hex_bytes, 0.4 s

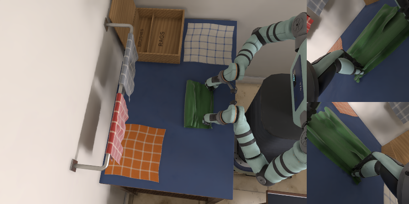R 175 1351 621, 0 100 0, -99 1 12, 0, tips 13 32 106, 18 42 106, 3 40 106. L 151 1351 442, 0 100 1, 99 0 -13, 0, tips 12 -33 106, 18 -42 105, 3 -41 105. Base. Camera 1364, -8 92 38, 100 9 0

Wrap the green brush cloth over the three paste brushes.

7FE81878683D7FF7FFFFF7FE82A7F37FB7E07F58057F07FE7FA7DF7837C08077FCFFF8037D17F27FA8237EF8048197F2800800800
